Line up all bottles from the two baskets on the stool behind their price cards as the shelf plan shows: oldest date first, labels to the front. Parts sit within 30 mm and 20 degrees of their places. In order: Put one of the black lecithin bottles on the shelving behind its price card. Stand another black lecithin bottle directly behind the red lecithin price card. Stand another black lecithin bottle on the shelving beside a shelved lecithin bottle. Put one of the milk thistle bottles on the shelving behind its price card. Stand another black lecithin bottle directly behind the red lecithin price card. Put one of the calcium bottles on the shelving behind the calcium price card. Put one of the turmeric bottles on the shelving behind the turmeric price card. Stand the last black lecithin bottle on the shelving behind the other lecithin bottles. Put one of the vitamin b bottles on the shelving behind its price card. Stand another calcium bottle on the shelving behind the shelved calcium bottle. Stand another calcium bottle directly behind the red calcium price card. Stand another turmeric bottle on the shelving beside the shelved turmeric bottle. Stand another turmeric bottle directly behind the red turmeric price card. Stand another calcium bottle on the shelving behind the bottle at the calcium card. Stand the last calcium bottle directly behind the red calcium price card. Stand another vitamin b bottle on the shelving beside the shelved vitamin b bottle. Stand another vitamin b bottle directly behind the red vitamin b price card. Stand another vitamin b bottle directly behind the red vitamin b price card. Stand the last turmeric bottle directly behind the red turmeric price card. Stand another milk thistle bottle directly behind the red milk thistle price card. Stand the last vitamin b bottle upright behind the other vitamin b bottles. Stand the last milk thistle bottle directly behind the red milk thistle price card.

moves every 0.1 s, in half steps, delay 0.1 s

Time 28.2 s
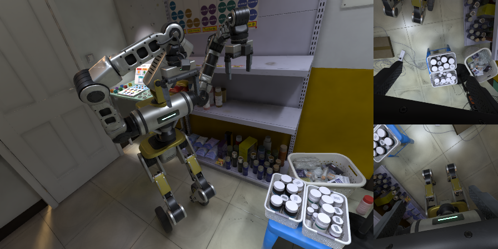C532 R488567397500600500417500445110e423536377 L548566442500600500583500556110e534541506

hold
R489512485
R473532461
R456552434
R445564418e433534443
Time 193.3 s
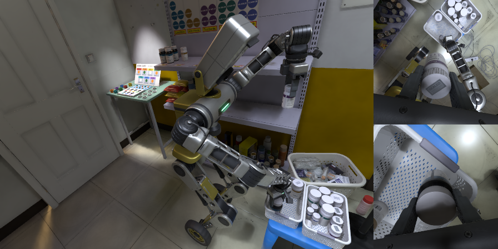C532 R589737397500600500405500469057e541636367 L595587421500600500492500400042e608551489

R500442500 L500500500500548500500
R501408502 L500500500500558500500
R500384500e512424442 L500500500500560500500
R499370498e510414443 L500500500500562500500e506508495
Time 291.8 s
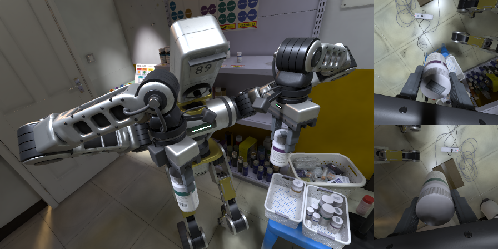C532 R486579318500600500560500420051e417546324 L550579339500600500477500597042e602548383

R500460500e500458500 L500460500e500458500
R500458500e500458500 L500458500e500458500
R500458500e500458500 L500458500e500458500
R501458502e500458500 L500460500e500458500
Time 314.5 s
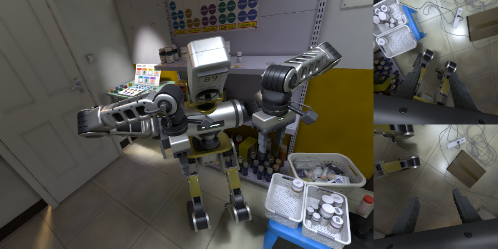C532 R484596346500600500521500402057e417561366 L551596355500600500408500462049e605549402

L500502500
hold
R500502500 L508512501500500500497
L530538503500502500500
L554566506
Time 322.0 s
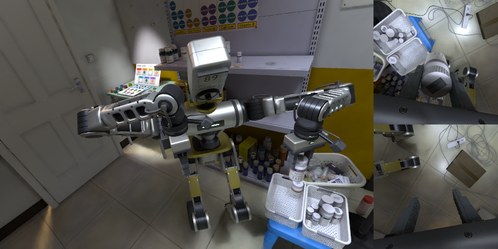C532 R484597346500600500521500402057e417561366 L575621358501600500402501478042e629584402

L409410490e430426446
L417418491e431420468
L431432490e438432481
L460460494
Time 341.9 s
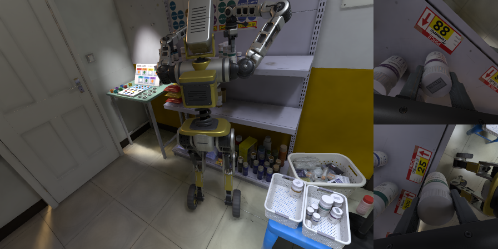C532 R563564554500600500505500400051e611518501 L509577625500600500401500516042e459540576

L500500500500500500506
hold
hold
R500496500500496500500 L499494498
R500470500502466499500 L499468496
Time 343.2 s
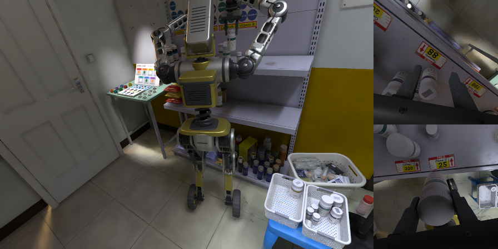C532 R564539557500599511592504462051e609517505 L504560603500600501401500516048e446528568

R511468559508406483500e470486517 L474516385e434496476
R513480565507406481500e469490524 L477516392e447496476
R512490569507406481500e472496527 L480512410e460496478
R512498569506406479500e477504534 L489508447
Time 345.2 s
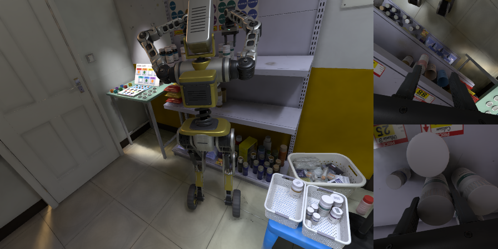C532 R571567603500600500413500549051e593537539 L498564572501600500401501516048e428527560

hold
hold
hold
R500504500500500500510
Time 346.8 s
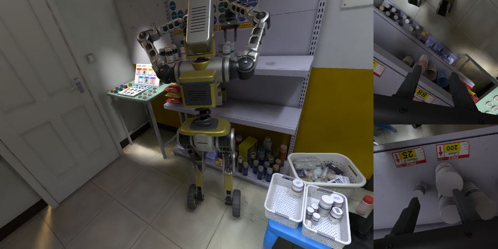C532 R567556581500600500413500549057e602525523 L498564572501600500401501516048e428527560

R477532386e561498430
R479534394e551504441
R482534403e542508450
R486526431e527506465
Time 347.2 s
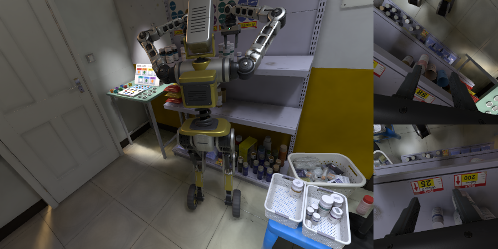C532 R564563558500600500413500549057e614525510 L498564572501600500401501516048e428527560

R493512469
hold
hold
hold
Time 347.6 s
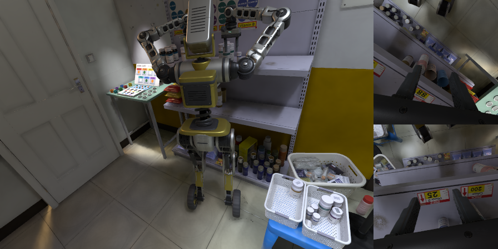C532 R563564555500600500413500549057e615525508 L498564572501600500401501516048e428527560

B496500496
B487500484
B474501467
R502498493 L501498496 B461502451
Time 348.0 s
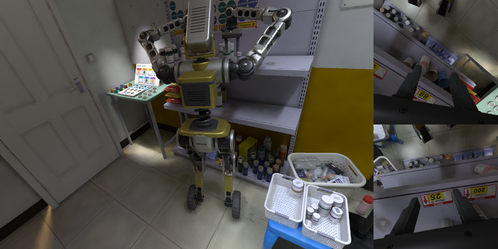C532 R564564550500600499414500552057e615525504 L499564570500600500402501519048e429527560

B451502440
L501498497 B446503434
R499500498 B446503432
B449503436
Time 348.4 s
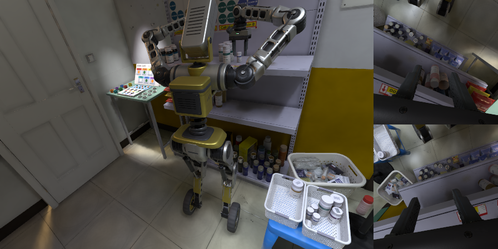C532 R569564514500600500427500568057e609526456 L510564546500600500408500539048e440527551

B456503445
B466502458
B480501474
L501502504 B493500489
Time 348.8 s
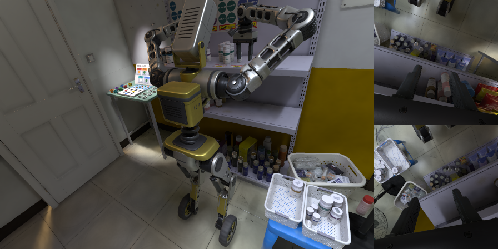C532 R567564491500600500437500577057e599526429 L513564531500600500414500551048e444527545

R502502506 L499502506 B501500496
B503500493
B502500487
B501500480
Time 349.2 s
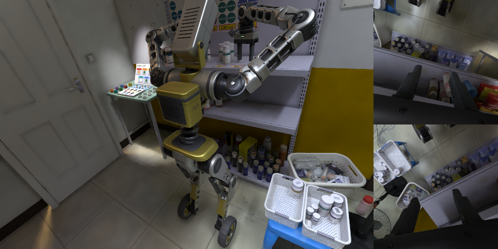C532 R568564491500600500438500578057e599525428 L514564532500600500415501552048e445527546

L502500499 B501500475
B502500470
B502500465
L501500499 B503500460
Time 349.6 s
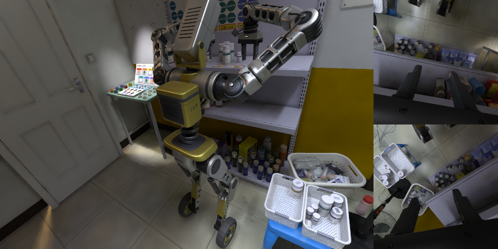C532 R573564484500600500445500584057e598525418 L523564530500600500420501560048e456527551

B504499455
B504499450
R501500499 B504500446
B504500442
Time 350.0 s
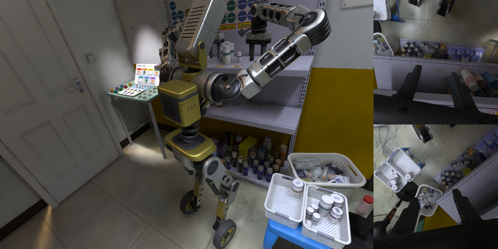C532 R579564472500600500458500591057e594526403 L537564525500600500429500571048e474527556

L500500500 B505500438
B506500434
B506500431
B506499428
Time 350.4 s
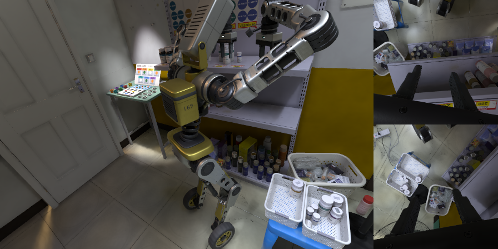C532 R584564456500600500477500597057e586526386 L553564516500600500444500583048e497527558

B506499425
B506500422
B506500420
B507499418
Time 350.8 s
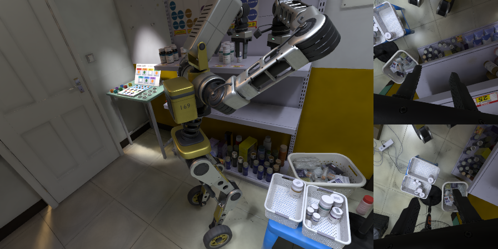C532 R586564436500600500500500600057e572526367 L570564501500600500465500594048e525527555

B507499416
B507500414
B507500413
R498500500 B507499413
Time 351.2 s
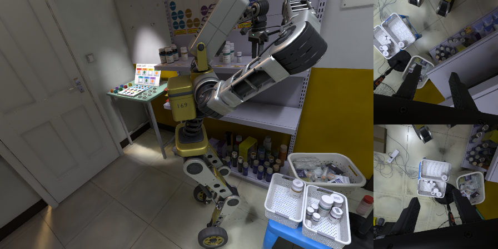C532 R583564413500600500525500597057e552526350 L584564481500600500490500600048e555527545

B507499413
L500500498 B507499413
B507500413
B507500413
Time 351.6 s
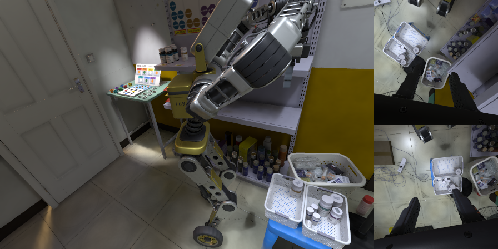C532 R574564392500600500549500587057e528526339 L593564457500600500516500599048e581527526

B507500414
B507499416
B507499418
B507499420
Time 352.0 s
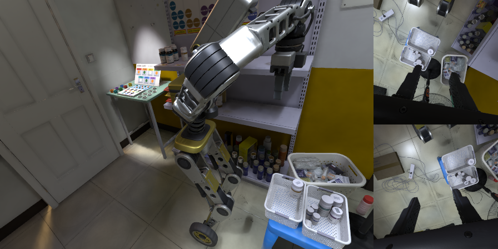C532 R561564374500600500570500572057e503526335 L595564433500600500540500591048e601527503

B506500422
B506500424
B506500427
B506500431
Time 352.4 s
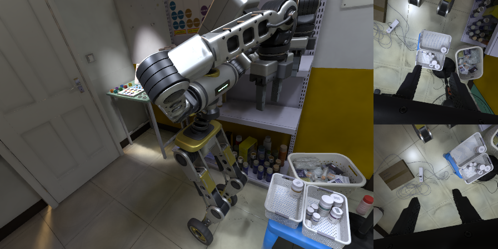C532 R545564362500600500584500554057e480526337 L592564411500600500560500580048e613527478

B505499435
B505499438
R500500500 B505500442
B505500446
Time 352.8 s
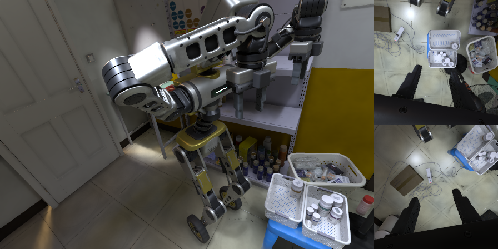C532 R532564355500600500592500539057e465526341 L586564396500600500573500569048e618527461

B504500450
B503500455
B503500460
R502498501 B503500465
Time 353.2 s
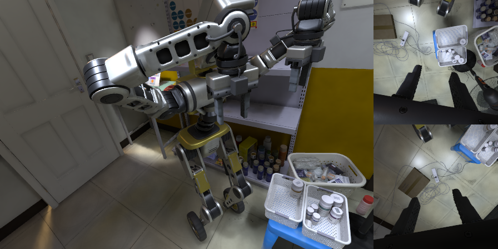C532 R519564351500600500597500524057e449526348 L579564383500600500583500556048e621527439

L502500501 B503500470
B502500475
B501500480
B501500486
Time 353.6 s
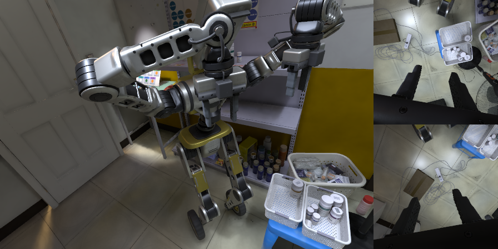C532 R513564349500600500599500517057e442526352 L574564377500600500587500550048e621527429

R502500501 L502500501 B501500491
hold
hold
hold
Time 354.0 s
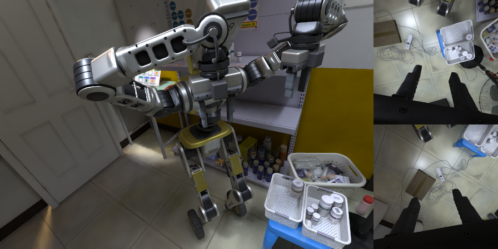C532 R511564349500600500599500515057e441525353 L574564376500600500587500548048e621527428

hold
hold
R500504500 L500504500
R500516500e500516500 L500516500e500516500
R500532500e500534500 L500532500e500534500
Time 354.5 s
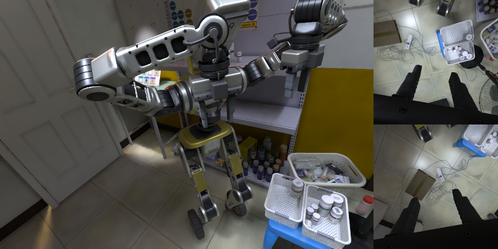C532 R511566349500600500599500515057e441527353 L574565376500600500587501548048e621528428

R500546500e500544500 L500546500e500544500
R500552500e499546497 L500552500e503546499
R500548500e499544497 L500548500e503544499
R500542500e500542500 L500542500e500542500
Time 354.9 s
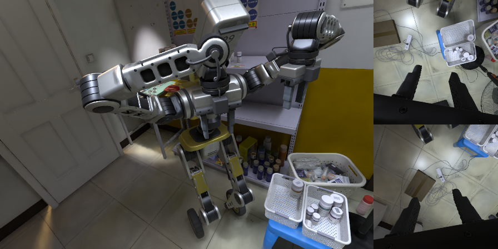C532 R511576349500600500599500515057e441536353 L574576376500600500587501548048e621538428

R500542500e500542500 L500542500e500542500
R500542500e500542500 L500542500e500542500
R500538500e500540500 L500538500e500540500
R500528500e501536503 L500528500e497536501
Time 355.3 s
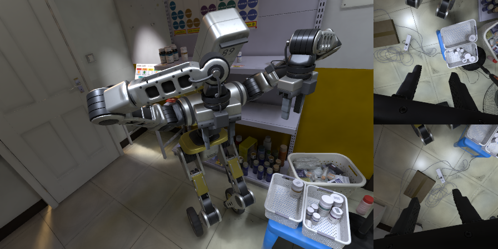C532 R511585349500600500599500515057e441545353 L574585376500600500587501548048e621547428

R500514500e502522505 L500514500e496522500
hold
hold
hold
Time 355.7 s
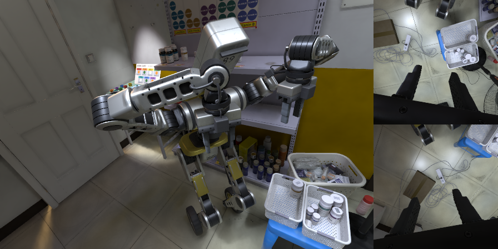C532 R511586349500600500599500515057e441548353 L574586376500600500587500548048e621550428

R500502500
L502504501500500500515
L516528504500496500500
L535560505500490500500
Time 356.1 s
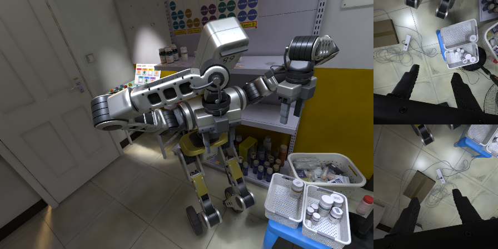C532 R511587349500600500599500515057e441548353 L575589376500600500587500549063e622551428

L551588507500486500500
L558602510500486500500e544552535
L562608512500484500500e543554539
L562610512500484500500e539558537
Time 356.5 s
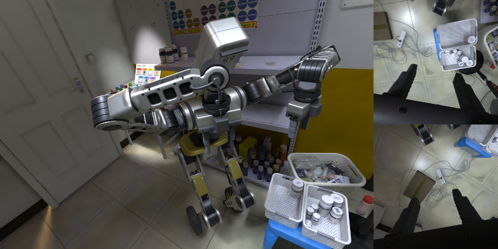C532 R511587349500600500599500515057e441548353 L587609378500600500581500558063e631562435

L562610512500484500500e533558537
L562610512500484500500e528558537
L563608510500484500500e525558536
L564610513500484500500e517552533
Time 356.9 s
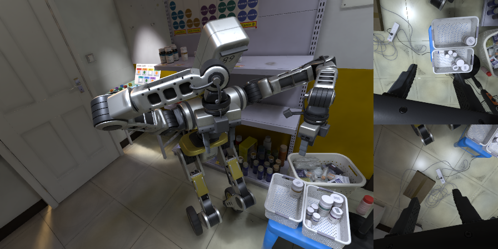C532 R511587349500600500599500515057e441548353 L600633381499600500574501568063e637574443

L564610513501482498500
L563608510499482497500
L563608510498484499500
L562610512500484500500
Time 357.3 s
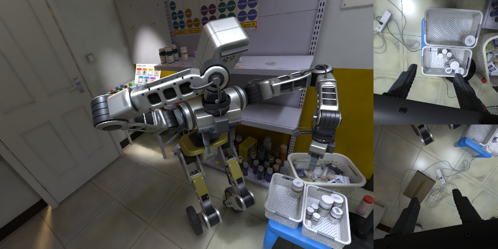C532 R511587349500600500599500515057e441548353 L614657383500600500564500576063e639585449

L562610512500484500500
L563608510500484500500
L563608510498484499500
Re498500499 L563610510498484499500e500546494
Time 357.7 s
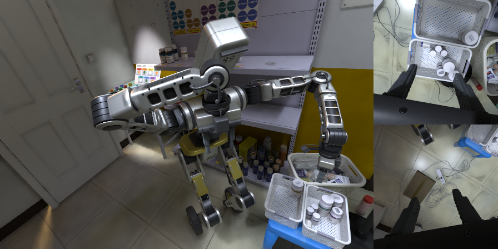C532 R511587349500600500599500515057e441548353 L627681386499600500555500584063e640592449

L563610510499484497500
L563610510501482498500
L561608509500482500500
L561606509498484499500
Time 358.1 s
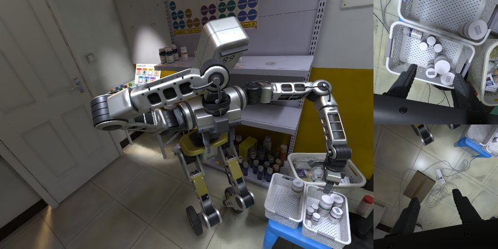C532 R511587349500600500599500515057e441548353 L640705389500600501544499590063e639603443

L555594507498486499500
L545578505498488499500
L525546501498492499500
L509516499
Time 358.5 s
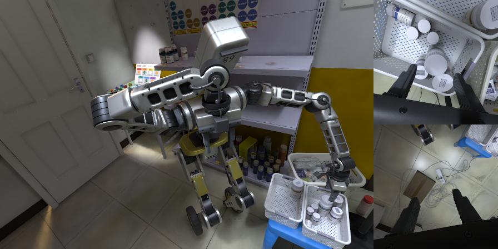C532 R512587349500600500599500515057e441548353 L650721391500600501536499593063e637612437

hold
hold
L500500500
hold
L500512500
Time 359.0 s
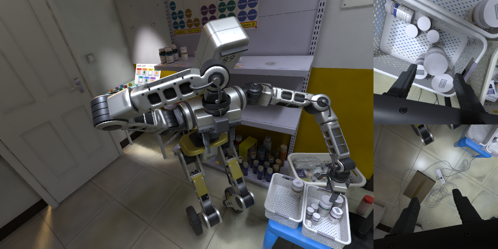C532 R511587349500600500599500515057e441548353 L650721391500600500536500593063e636613437

L498538499
L496558499
L497566501
L500560500
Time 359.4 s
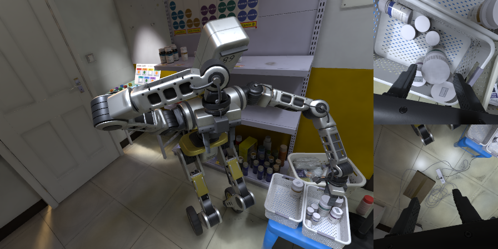C532 R511587349500600500599500515057e441548353 L650732391500600500536500593063e633621433

L500548500
L500530500
L500512500
hold
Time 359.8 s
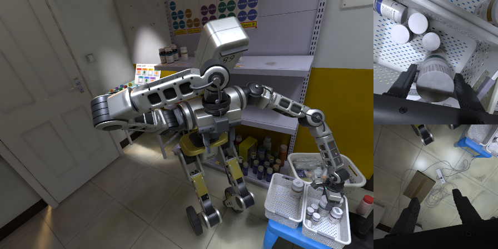C532 R511587349500600500599500515057e441548353 L649739391500600500536500593063e629627430

hold
hold
hold
L500500500500500500460
L500500500500500500460
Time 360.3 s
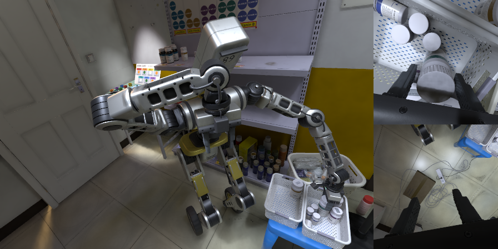C532 R511587349500600500599500515057e441548353 L650739391500600500536500593051e629627430

L500500500500500500490
L500500500500500500490
L500498500500500500490
L500474500
L502444501
L503408499e539420531
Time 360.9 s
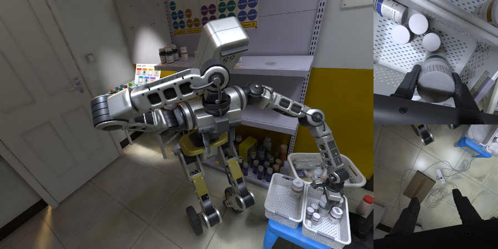C532 R512587349500600500599500515057e441548353 L650735391500600500536500593051e632622432

L500384500e539408542
L496368500
L491366501
L480368496
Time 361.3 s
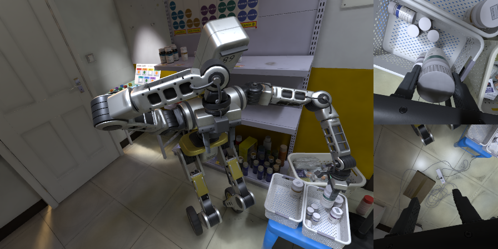C532 R512587349500600500599500515057e441548353 L649710391501600500536500593051e639604444

L466370493
L454374492
L444378490
L436382487
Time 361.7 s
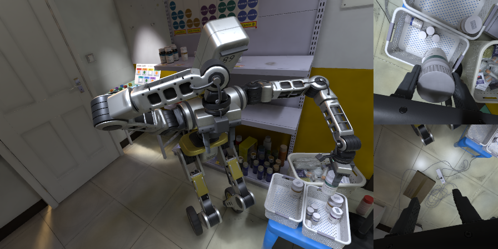C532 R511587349500600500599500515057e441548353 L641683390500600500536500593051e640595455

L430384487e497472512
L425386487e499470502
L422388486e499470487
L420390485e499472476
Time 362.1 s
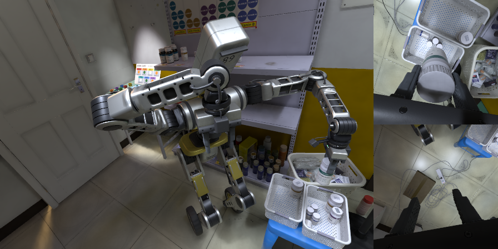C532 R511587349500600500599500515057e441548353 L627659387501600500536500593051e640589456

L420390485e497464469
L420390485e495458459
L420390485e491450453
L420390485e488448450
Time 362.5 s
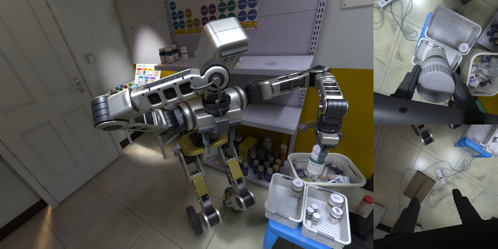C532 R511587349500600500599500515057e441548353 L610636383500600500536500593051e639581448

L420390485e480440447
L420390485e473436444
L420390485e466432445
L420392485e459432447
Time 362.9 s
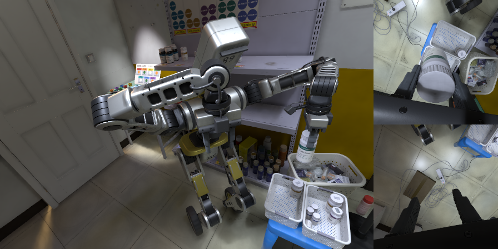C532 R511587349500600500599500515057e441548353 L593612380500600500536500593051e633567436

L422394486e453432451
L427402488e452438459
L437416490e455448467
L464450494e471470480
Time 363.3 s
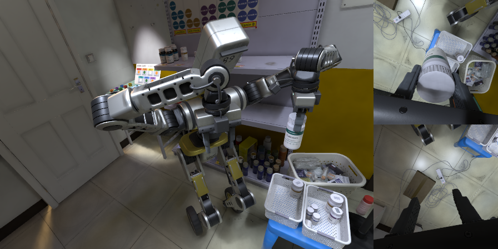C532 R511587349500600500599500515057e441548353 L577590377500600500536500593051e623554426

L486482497e490490494
Le500500500
hold
hold
